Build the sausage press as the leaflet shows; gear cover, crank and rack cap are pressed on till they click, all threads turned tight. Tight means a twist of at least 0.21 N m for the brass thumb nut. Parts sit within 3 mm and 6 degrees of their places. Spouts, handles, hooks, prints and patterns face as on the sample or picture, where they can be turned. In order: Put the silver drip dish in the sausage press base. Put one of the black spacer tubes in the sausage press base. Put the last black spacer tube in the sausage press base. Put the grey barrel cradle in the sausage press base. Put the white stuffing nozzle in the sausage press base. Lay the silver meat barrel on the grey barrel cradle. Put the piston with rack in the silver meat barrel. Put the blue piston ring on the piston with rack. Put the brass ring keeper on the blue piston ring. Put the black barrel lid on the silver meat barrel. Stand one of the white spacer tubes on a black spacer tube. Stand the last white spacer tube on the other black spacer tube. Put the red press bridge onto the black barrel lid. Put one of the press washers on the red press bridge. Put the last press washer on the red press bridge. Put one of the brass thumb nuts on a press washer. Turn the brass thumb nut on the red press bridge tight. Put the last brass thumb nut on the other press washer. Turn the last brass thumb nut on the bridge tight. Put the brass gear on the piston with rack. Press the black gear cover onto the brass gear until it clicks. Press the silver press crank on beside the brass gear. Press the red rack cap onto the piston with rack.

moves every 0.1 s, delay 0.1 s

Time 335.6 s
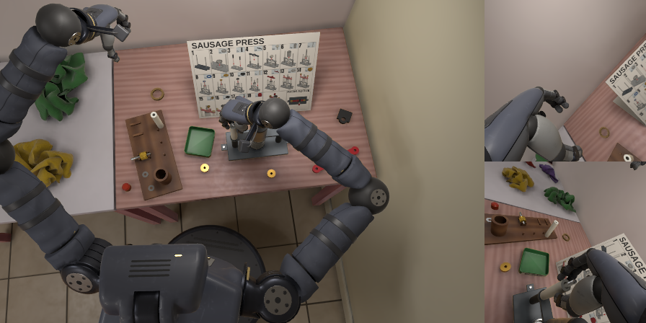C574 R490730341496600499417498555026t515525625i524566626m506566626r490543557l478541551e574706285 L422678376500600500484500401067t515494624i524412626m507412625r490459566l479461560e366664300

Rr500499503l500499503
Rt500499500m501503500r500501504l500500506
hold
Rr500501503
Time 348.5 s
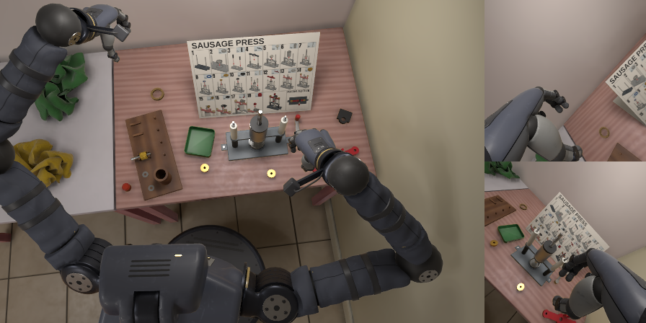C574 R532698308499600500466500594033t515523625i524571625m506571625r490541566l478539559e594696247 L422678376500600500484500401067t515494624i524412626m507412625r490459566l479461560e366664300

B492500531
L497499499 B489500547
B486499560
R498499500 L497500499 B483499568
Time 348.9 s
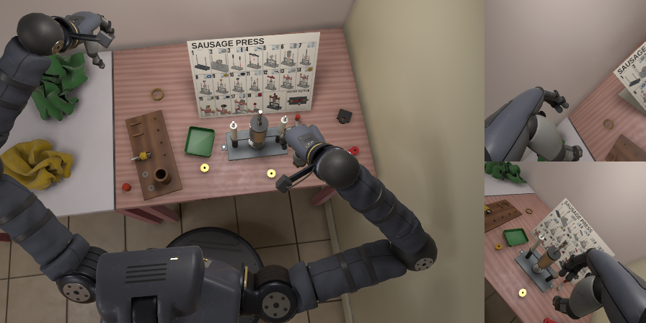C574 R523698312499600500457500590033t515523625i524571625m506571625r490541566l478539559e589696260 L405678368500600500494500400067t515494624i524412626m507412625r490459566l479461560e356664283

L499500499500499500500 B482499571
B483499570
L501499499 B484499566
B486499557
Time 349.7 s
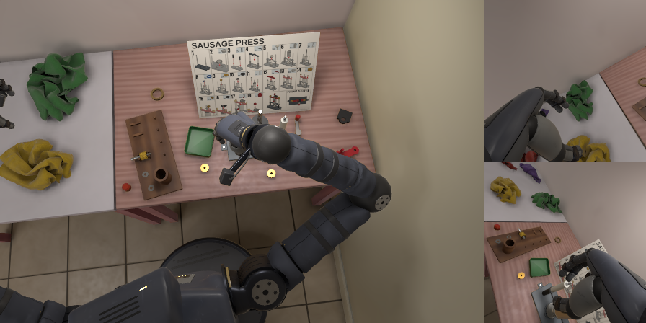C574 R489698316500600500430500572033t515523625i524571625m506571625r490541566l478539559e571696286 L360678331500600500527500404067t515494624i524412626m507412625r490459566l479461560e341664240

B500500486
B500500475
L501500500 B500500465
R501500499 B500500455
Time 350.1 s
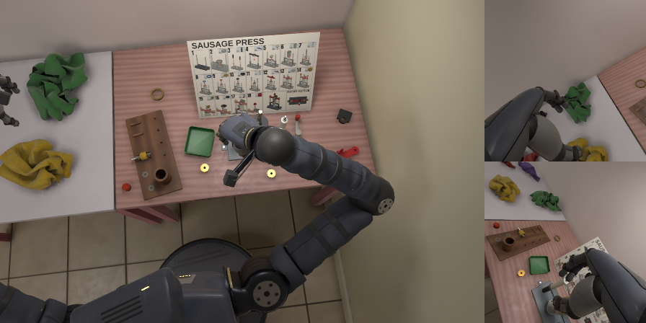C574 R493698315500600500433500574033t515523625i524571625m506571625r490541566l478539559e574696282 L365678335500600500523500403067t515494624i524412626m507412625r490459566l479461560e342664244

B500500447
L501500501 B500500440
R501500500 B500500433
L501500500 B500500427
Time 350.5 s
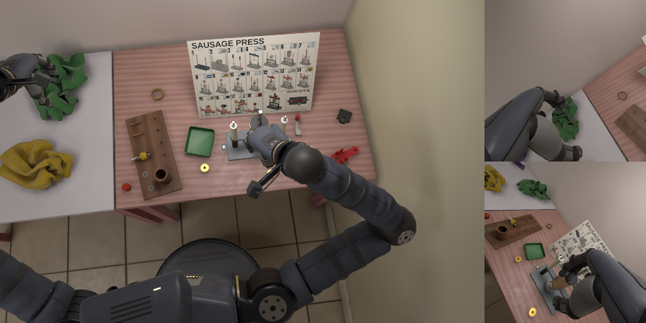C574 R510698308500600500445500583033t515523625i524571625m506571625r490541566l478539559e584696264 L386678348500600500508500400067t515494624i524412626m507412625r490459566l479461560e350664261

R501500499 B500500423
B500500420
B500500419
B500500418
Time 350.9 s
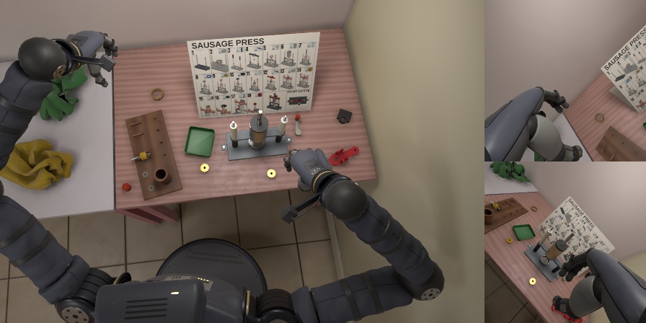C574 R532698294500600500465500594033t515523625i524571625m506571625r490541566l478539559e595696234 L421678360500600500486500401067t515494624i524412626m507412625r490459566l479461560e366664284

B500500420
B500500422
B500500426
B500500431
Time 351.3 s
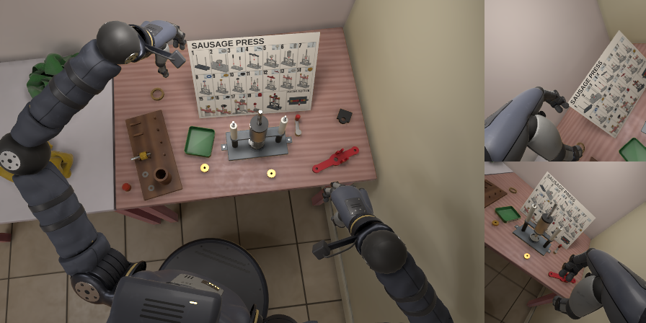C574 R553698271500600500491500600033t515523625i524571625m506571625r490541566l478539559e598696193 L463678365500600500460500408067t515494624i524412626m507412625r490459566l479461560e393664307

B500500438
B500500446
B500500455
R499499501 L498500500 B500500464
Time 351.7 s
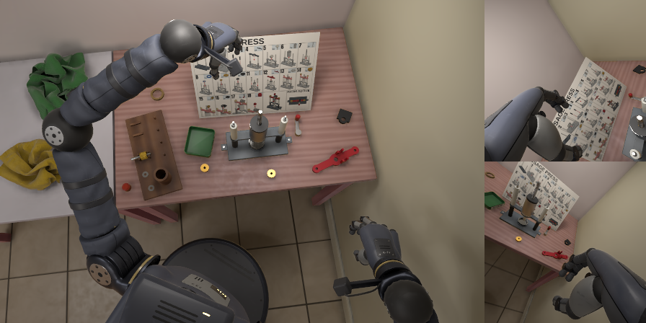C574 R564698253500600500509500600033t515523625i524571625m506571625r490541566l478539559e594696170 L492678361500600500445500417067t515494624i524412626m507412625r490459566l479461560e411664316

B500500473
L498500501 B500500483
R499500501 L498500501
hold
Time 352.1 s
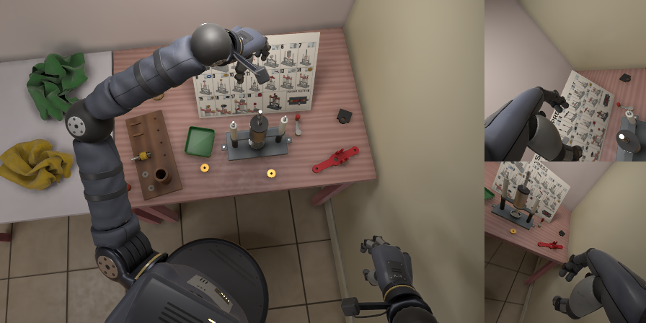C574 R567698246500600500515500599033t515523625i524571625m506571625r490541566l478539559e592696163 L502678358500600500439500421067t515494624i524412626m507412625r490459566l479461560e417664319

hold
hold
hold
L501501499t500499500m500501500
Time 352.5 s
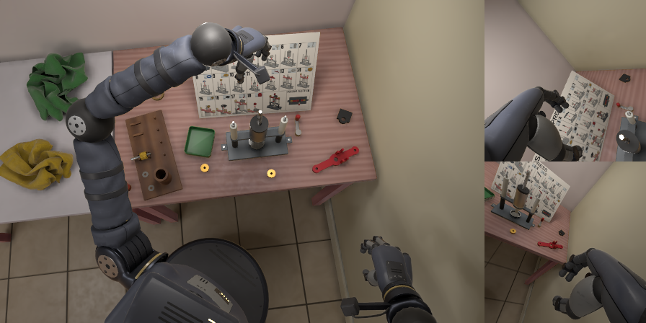C574 R567698246500600500515500599033t515523625i524571625m506571625r490541566l478539559e592696163 L502678359500600500439500421067t515494624i524412626m507412625r490459566l479461560e417664319

L505505498t500496500i500501500m500502500
L511511496500499499500t500490500i500504500m500505499r500500498l500500498
L521520492500498499500t500496500i500502500m500502500r500501500l500500499
L529528488500497498500t500502500m500499500r500500501l500500501
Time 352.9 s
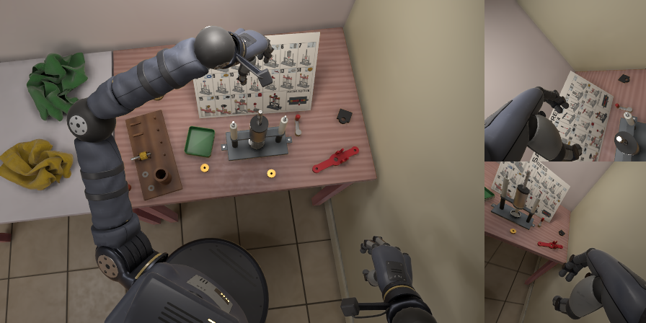C574 R567698246500600500515500599033t515523625i524571625m506571625r490541566l478539559e592696163 L505681357501600500440501420059t515489624i524415626m507416625r490460565l479461559e419665320

L535533486500496498500i500499500r500500501l500500501
L537535486500496498500e521503502
L537536486500496497500e524502502
L537536485499495497500e525504502
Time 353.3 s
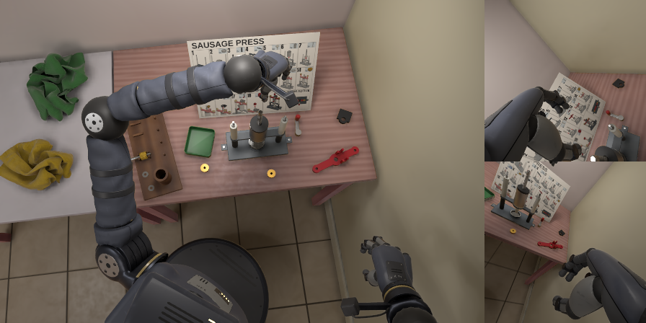C574 R567698246500600500515500599033t515523625i524571625m506571625r490541566l478539559e592696163 L518694352503600500444502417063t515492624i524414626m507414625r490460566l479461560e425666321

L537536485499494496500e527506502
L536537486500492495500e528507501
L535537486500490493500e529508500
L534538486499488492500e531509498
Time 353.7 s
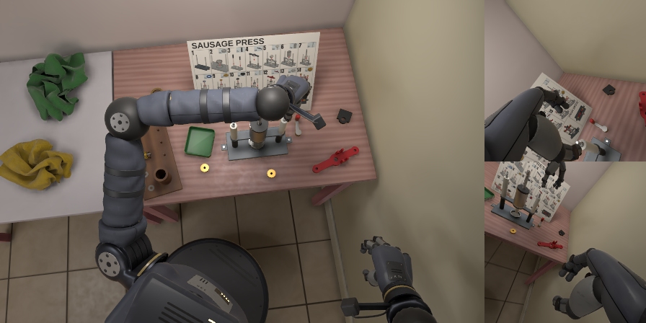C574 R567698246500600500515500599033t515523625i524571625m506571625r490541566l478539559e592696163 L536711345510600500453505412064t515492624i524414626m507414625r490460566l478461560e440669321

L533539486499485491500e533510497
L533539487499483490500e535512496
L533540487499481488500e537515494
L532541487499479487500e539518492
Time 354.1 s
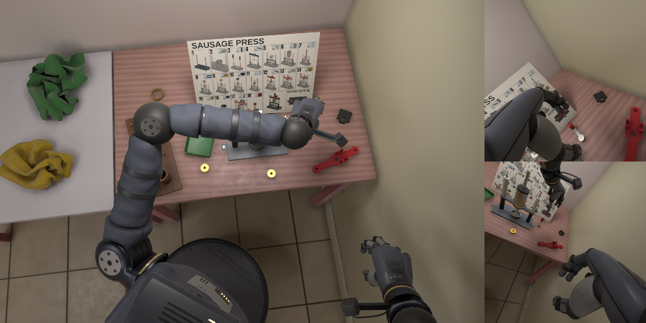C574 R567698246500600500515500599033t515523625i524571625m506571625r490541566l478539559e592696163 L551728339523597502475508403064t515492624i524414626m507414625r490460566l478461560e455675319

L531541486499477486500e541522490
L530541487499476486500e543526487
L530541487499476485500e544529483
L529540487499476485500e540537483
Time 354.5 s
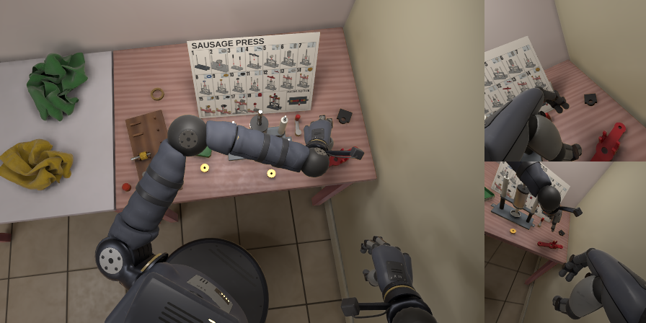C574 R567698246500600500515500599033t515523625i524571625m506571625r490541566l478539559e592696163 L563743334538592509505508400064t515492624i524414626m507414625r490460566l478461560e468682315

L525535488499479487500e534545486
L520529490499483490500e525544488
L514520494499488492500e518534490
L509512496500492495500e510522492
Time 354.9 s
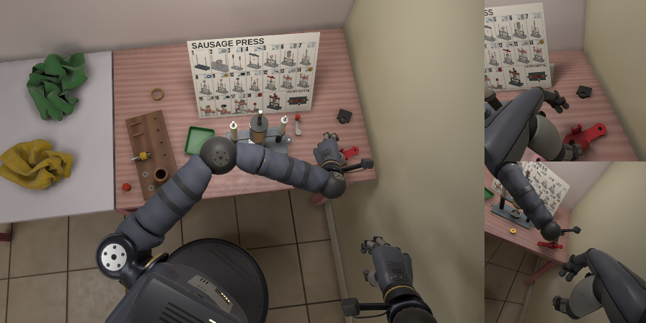C574 R567698246500600500515500599033t515523625i524571625m506571625r490541566l478539559e592696163 L575759329550584522538502408064t515492624i524414626m507414625r490460566l478461560e484703307

L504505498e504510496
L501501499500499499500e501502499
hold
hold
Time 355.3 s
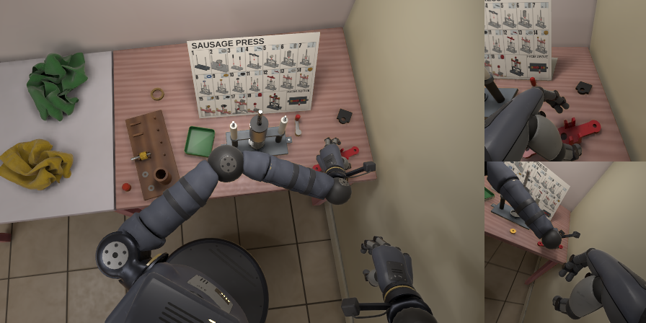C574 R567698246500600500515500599033t515523625i524571625m506571625r490541566l478539559e592696163 L577761328552582525543500410064t515492624i524414626m507414625r490460566l478461560e486705306

L500506501t500495500i500504500m500504500e500508501
L500513501i500505500m500505500e500518502
L500519501t500495500m500505500e500522502
L500521500t500496500i500505500m500505500e500523500
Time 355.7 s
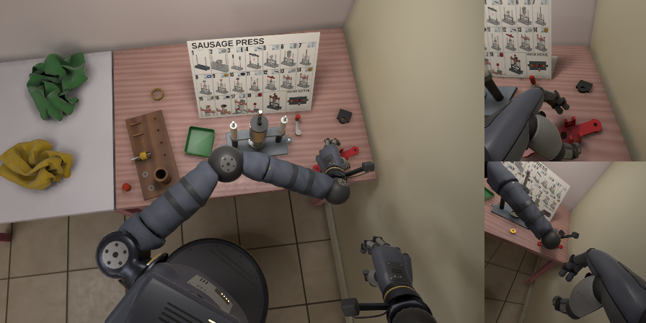C574 R567698246500600500515500599033t515523625i524571625m506571625r490541566l478539559e592696163 L577764329552582525543500410057t515489624i524417626m507417625r490460566l478461560e486709307

L500518499t500496500i500505500m500505500e498519500
L500512500t500496500i500505500m500505500e498514500
L500506500t500496500i500505500m500505500
Lt500496500i500505500m500505500
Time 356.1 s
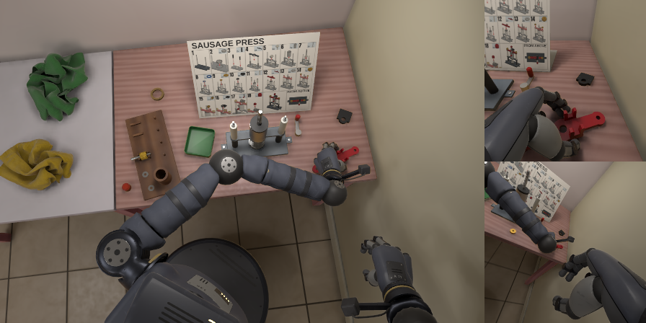C574 R567698246500600500515500599033t515523625i524571625m506571625r490541566l478539559e592696163 L577771329552582525543500410046t515484624i524424626m507424625r490460566l478461560e485717307

L500502499t500496500i500506500m500505500
Lt500496500i500506500m499505500
Lt500501500i500501500m499505500
Lm499505500
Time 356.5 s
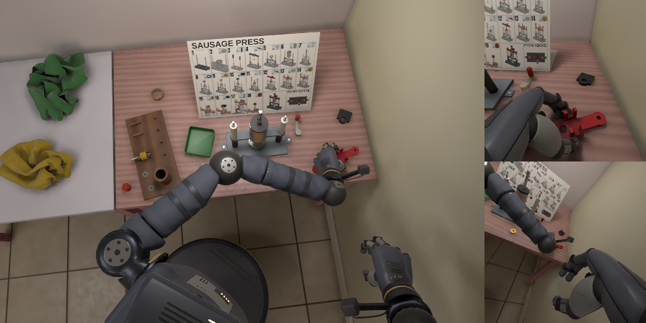C574 R567698246500600500515500599033t515523625i524571625m506571625r490541566l478539559e592696163 L577771329552582525543501410040t515483625i524428626m507428625r490460566l478461560e485717307

Lm500505500
Lt500499500i500502500m500501500e500505500
Lt501485498i499508498m499506498r500500499l500500499
Lt502472493i498514496m499512495r500500497l501500497
Lt503463488i498519494m499517493
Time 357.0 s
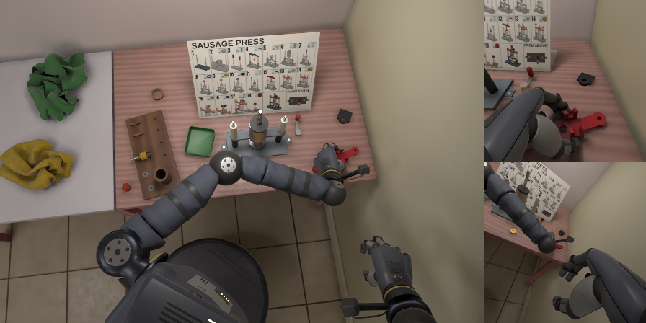C574 R567698246500600500515500599033t515523625i524571625m506571625r490541566l478539559e592696163 L577771329552582525543501410037t515481624i524430625m507430625r490460565l478461559e485718307

L500500499t503465488r500500497l501499497
L499495499499501500500i498519494m499517494r500500497l501499497e497503503
L497487500e494501506
L488476503500502500500t503473492i498515496m499514496r500500497l500500498e486489515
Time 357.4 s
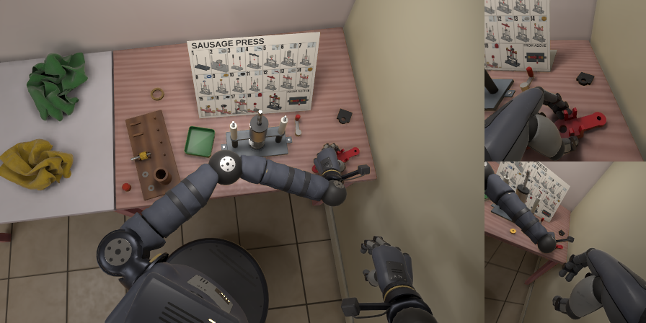C574 R567698246500600500515500599033t515523625i524571625m506571625r490541566l478539559e592696163 L577770328552582524542500409035t515479624i524430625m507430625r490460561l479460555e485719307

L480468503500504500500t503475494i498514497m499512496r500499497l500500498e479480522
L474462504500505500500t503472492i498515496m499514495l500500498e473476526
L471459504500505500500t504468490i498517495m499516494r500499498l500499498e470476524
L470456505500505500500t504465488i498519494m499517493r500499498e468475522
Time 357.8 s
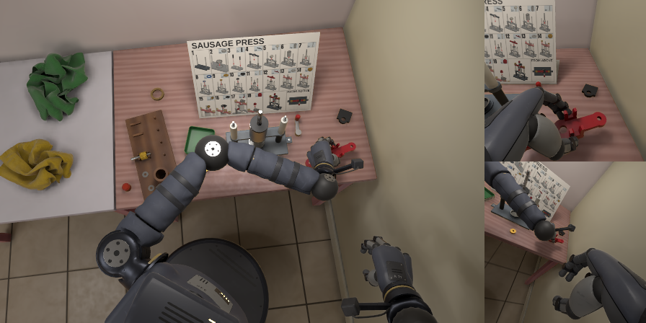C574 R567698246500600500515500599033t515523625i524571625m506571625r490541566l478539559e592696163 L568757330553582521537500407035t515480624i524430625m507430625r490459558l479460553e477713315

L470456505500505500500l500499499e467474519
L470457505500505500500r500499499l500499499
L470457504500506500500
L469457504500506500500
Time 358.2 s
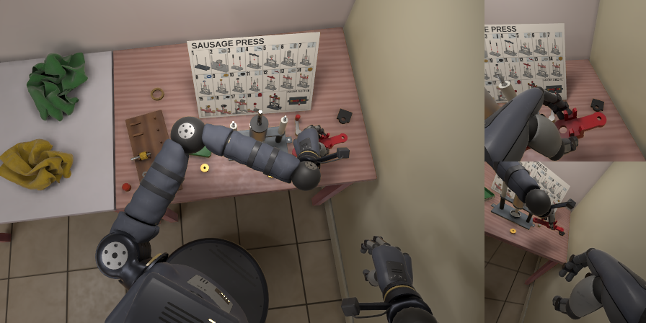C574 R567698246500600500515500599033t515523625i524571625m506571625r490541566l478539559e592696163 L554736332555582517529500404035t515480624i524430625m507430625r490458557l478458551e459700326

L470457505500505500500r499499499e466478509
L470457505500505500500e467478506
L470456504500505500500e467481505
L470457504500505501500e467482503
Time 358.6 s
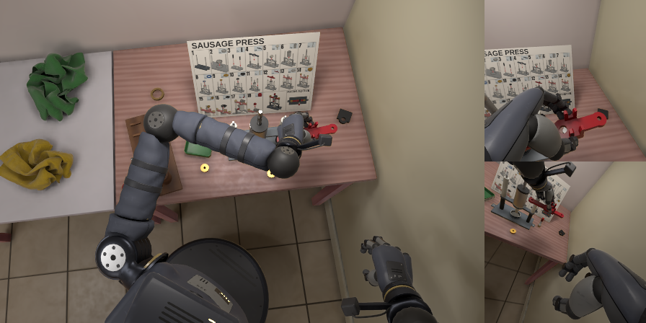C574 R567698246500600500515500599033t515523625i524571625m506571625r490541566l478539559e592696163 L542720334556582513522500403035t515480624i524430625m507430625r490457556l478458551e448693329

L470457505500506501500
L470459505500506500500
L470461505499505500500
L467471508499503500500
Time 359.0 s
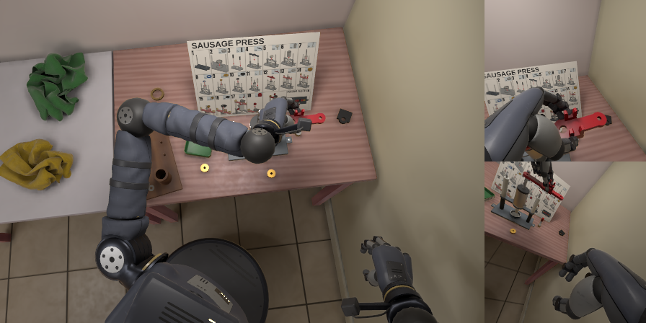C574 R567698246500600500515500599033t515523625i524571625m506571625r490541566l478539559e592696163 L530702336557582508514500401035t515480624i524430625m507430625r490457556l478458551e434687330

L464483512500502500500
L465495513e463504500
L470502513500501500500t505465488
L479504509
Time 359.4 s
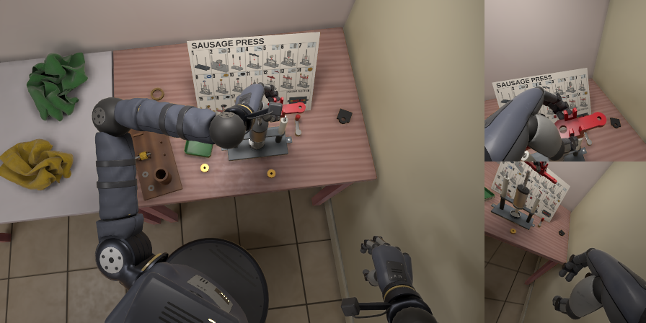C574 R567698246500600500515500599033t515523625i524571625m506571625r490541566l478539559e592696163 L515696341557582507511500401035t515480624i524430625m507430625r490457556l478458551e419687330

L487504506
L494502503
hold
hold
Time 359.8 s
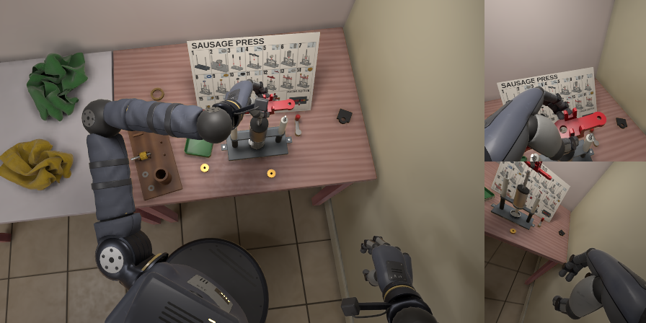C574 R567698246500600500515500599033t515523625i524571625m506571625r490541566l478539559e592696163 L510698343557582506511500401035t515480624i524430625m507431625r490457556l478458551e412689330

L500505500500499501500
L500511501500498502500
L500513501
L500511500
L500509500
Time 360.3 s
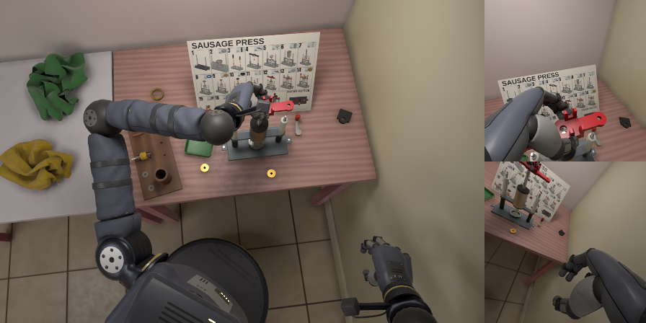C574 R567698246500600500515500599033t515523625i524571625m506571625r490541566l478539559e592696163 L510702344555583507513500401035t515480624i524430625m507431625r490457556l478458551e412691331

L500509500
L500512500
L499517500499500500500
L499519500
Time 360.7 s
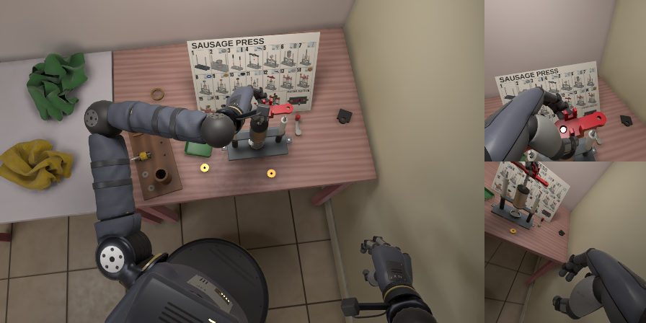C574 R567698246500600500515500599033t515523625i524571625m506571625r490541566l478539559e592696163 L510707344556583507513500401035t516480624i524430625m507431625r490457556l478458551e411694331

L500520500e496507501
L500520499e496507501
L500520499e496507501
L500519500
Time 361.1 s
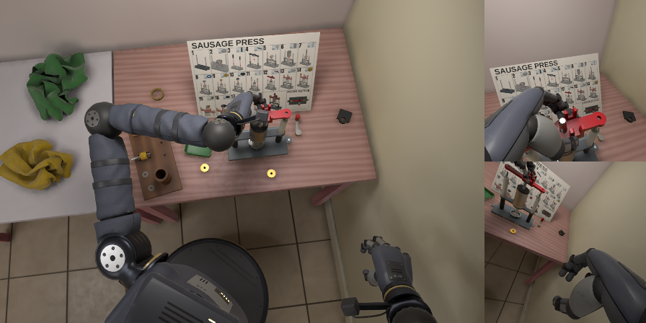C574 R567698246500600500515500599033t515523625i524571625m506571625r490541566l478539559e592696163 L510715344556583506513499401035t516480624i524430625m507431625r490457556l478458551e410696332

L500517501
L500513500
L500509500
L500504500
